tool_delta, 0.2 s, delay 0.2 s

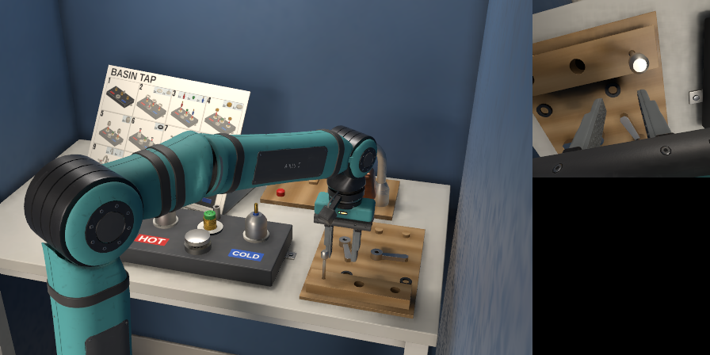R 147 773 1117, -1 100 0, -96 -1 27, 41. Camera 837, 0 47 88, 100 0 0

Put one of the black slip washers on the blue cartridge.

R499486525501500500500
